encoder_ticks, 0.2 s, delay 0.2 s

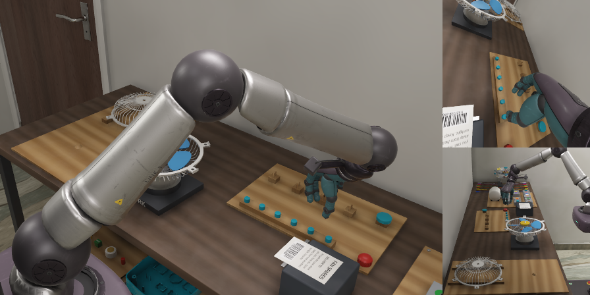R joints 38 43 8 74 35 67 -104, 571 -199 120, 0 1 -100, 55 84 0, 42, tips 15 19 124, 24 75 125, 6 76 125, -10 40 66, -21 39 59. Torso joints 635. Base. Camera -205 -542 751, 67 53 -52, 64 -77 3
2481,2541,2136,2890,2448,2810,861,42,15,19,124,24,75,125,6,76,125,-10,40,66,-21,39,59,635,0,0,2048

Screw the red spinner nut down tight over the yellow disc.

2533,2718,2125,2641,2408,2931,823,42,15,19,124,24,75,125,6,76,125,-10,41,66,-21,39,59,635,0,0,2048
